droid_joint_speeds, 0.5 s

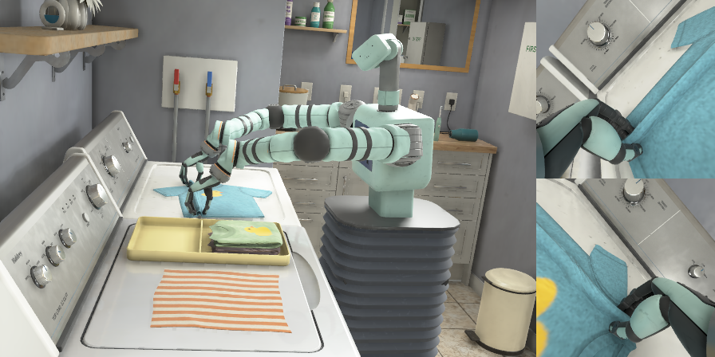R joints 76 51 -71 85 73 -70 76, 621 -174 -5, 0 0 -100, 100 5 0, 14, tips 13 24 105, 18 50 106, 4 52 105. L joints 90 45 -90 87 75 -71 98, 604 114 -5, 0 0 -100, -100 -5 0, 15, tips 13 -23 105, 18 -51 106, 4 -52 105. Torso joints 269. Base. Camera 676 1701 529, -16 -95 -26, -99 15 8

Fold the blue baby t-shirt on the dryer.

[0.00, 0.00, 0.00, 0.00, 0.00, 0.00, 0.00, 1.00, -0.001, 0.016, 0.000, 0.000, -0.019, -0.003, 0.000, -0.015, 0.000, 0.00, 0.00, 0.00, 0.00, 0.00, 0.00, 0.00, 1.00, -0.002, -0.010, -0.002, 0.000, 0.016, -0.001, 0.000, 0.013, 0.000, 0.000, 0.000, 0.000, 0.000]
